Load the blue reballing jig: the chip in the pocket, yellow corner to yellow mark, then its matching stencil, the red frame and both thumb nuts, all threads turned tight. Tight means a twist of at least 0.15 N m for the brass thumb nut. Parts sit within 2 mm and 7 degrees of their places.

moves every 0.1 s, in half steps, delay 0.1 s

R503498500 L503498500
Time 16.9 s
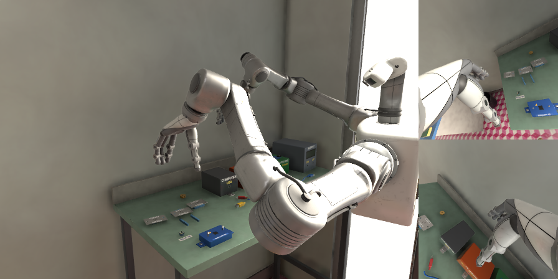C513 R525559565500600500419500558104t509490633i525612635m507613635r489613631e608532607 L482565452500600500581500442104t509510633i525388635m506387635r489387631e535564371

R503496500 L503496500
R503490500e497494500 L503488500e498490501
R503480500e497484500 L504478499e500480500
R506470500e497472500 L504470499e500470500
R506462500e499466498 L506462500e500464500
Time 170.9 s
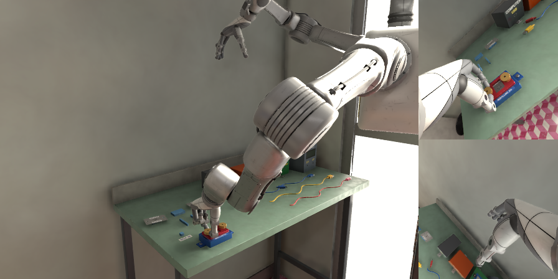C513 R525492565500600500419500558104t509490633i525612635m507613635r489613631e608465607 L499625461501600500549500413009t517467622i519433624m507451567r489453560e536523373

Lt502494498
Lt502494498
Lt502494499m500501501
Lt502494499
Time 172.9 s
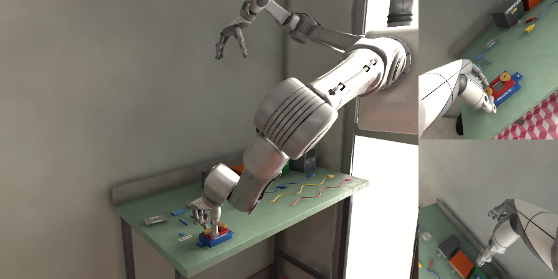C513 R525492565500600500419500558104t509490633i525612635m507613635r489613631e608465607 L499625461501600500549500413013t516470622i518429624m507452569r489454561e536523373

Lm500500506r500501505
Lr500502504
Lm500501503
hold
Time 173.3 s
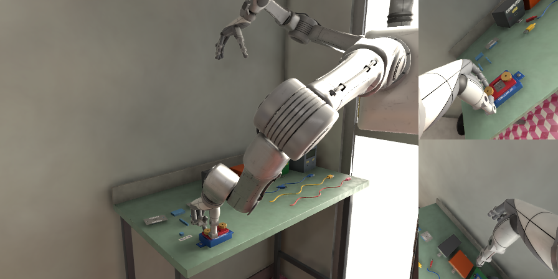C513 R525492565500600500419500558104t509490633i525612635m507613635r489613631e608465607 L498625461500600500549500413013t516470622i518429623m507453577r489456568e537523373

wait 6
L502496499t501496500i501503500m500500502r500500502
Lt501495500i501505500
L502496499t501495500r500500502
Lt500494498i500505498
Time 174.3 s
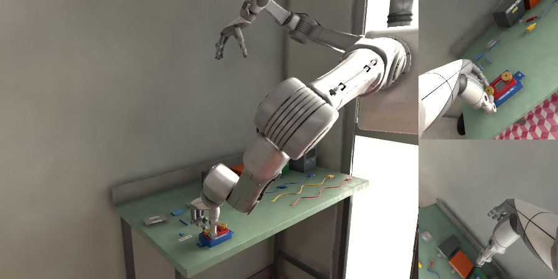C513 R525492565500600500419500558104t509490633i525612635m507613635r489613631e608465607 L498624460500600500549500413010t517468623i518431624m507453580r489456571e537523372

Lt502484494i503516492m500500497r500500498
Lt503474488i505525485r500500497
Lt503472487i506527484m500500496r500500497
Lt503472487i505527484m500500497r500500497
Lt503472488m500500497r500500497
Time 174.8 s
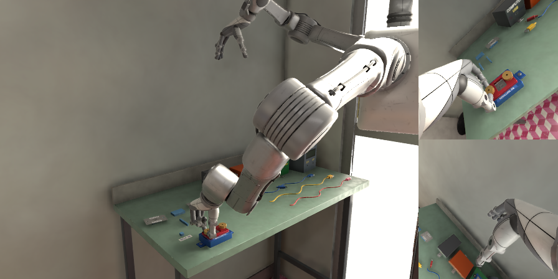C513 R524492565500600500419500558104t509490633i525612635m507613635r489613631e608465607 L497625460500600500549500413006t517465621i518433623m507453576r489456568e537523372

Lt503472488m500500497r500500497
Lt502472489i505526485m500500497r500499497
Lt503473488m500500497r500499497
Lt503473488m500500497r500499497
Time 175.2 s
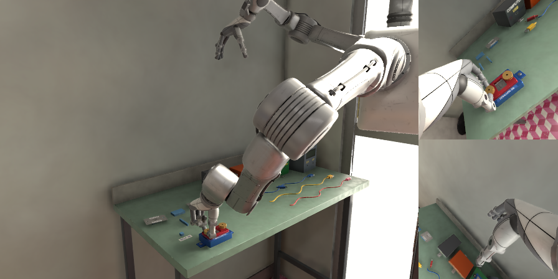C513 R524492565500600500419500558104t509490633i525612635m507613635r489613631e608465607 L497625460499600500550500413006t517465622i519433623m507453572r489456564e537523372

Lt503473488m500500497r500499497
Lt502473488m500499498
Lt502473488m500499498r500499499
Lt502473488m500499499r500499499
L507494502500504500500t502473488m500499499
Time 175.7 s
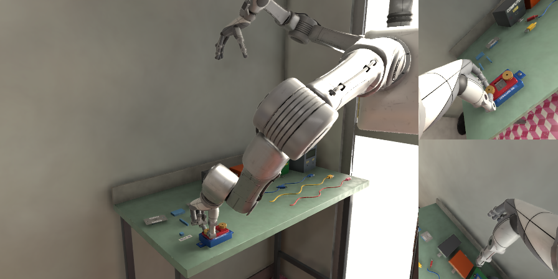C513 R524492565500600500419500558104t509490633i525612635m507613635r489613631e608465607 L497625460499600500550500413006t517465622i519433623m507452568r489454561e537523372

L508496504500522500500t502473488
L510496505500546500500t502473488
L510496505500558500500t503473488
L511496504499560498500t503473488
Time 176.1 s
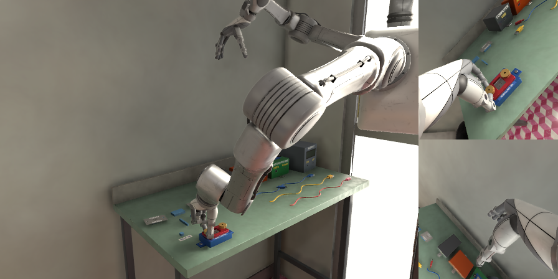C513 R524492565500600500419500558104t509490633i525612635m507613635r489613631e608465607 L497625460499600500531500405006t517465621i518433623m507452568r489454560e533519375

L510494502499540498500t503473488i506527484
Lt502473488
L506496500500504500500t503473489
Lt503473489
